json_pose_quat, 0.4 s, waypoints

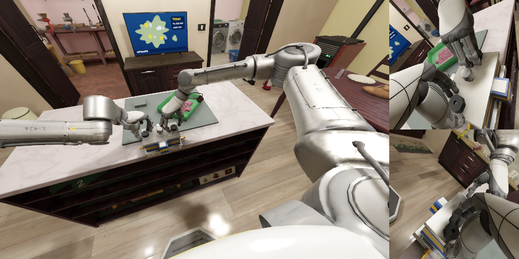R 595 -75 113, 2 -1 -100, -22 98 -1, 42, tips 14 21 134, 26 80 135, 7 79 135, -11 44 71. L 596 63 112, -1 0 -100, -75 66 1, 43, tips 14 -21 134, 25 -81 135, 7 -81 135, -11 -44 71. Base. Head -19 46. Camera 133 -26 561, 66 -22 -72, -32 -95 0
{"right": {"position": [0.595, -0.075, 0.113], "rotation": [0.008, -0.110, 0.994, -0.004], "gripper": 0.042, "thumb": [0.014, 0.021, 0.134], "index": [0.026, 0.080, 0.135], "middle": [0.007, 0.079, 0.135], "ring": [-0.011, 0.044, 0.071]}, "left": {"position": [0.596, 0.063, 0.112], "rotation": [0.002, 0.412, -0.911, -0.003], "gripper": 0.043, "thumb": [0.014, -0.021, 0.134], "index": [0.025, -0.081, 0.135], "middle": [0.007, -0.081, 0.135], "ring": [-0.011, -0.044, 0.071]}, "base": [0.000, 0.000, 0.000], "head": [-0.325, 0.798]}

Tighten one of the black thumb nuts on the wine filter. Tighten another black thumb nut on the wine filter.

{"right": {"position": [0.593, -0.075, 0.113], "rotation": [0.003, -0.515, 0.857, -0.006], "gripper": 0.043, "middle": [0.007, 0.081, 0.135]}, "left": {"rotation": [0.003, 0.758, -0.652, 0.003], "thumb": [0.014, -0.022, 0.134], "index": [0.025, -0.081, 0.136]}, "head": [-0.324, 0.798]}
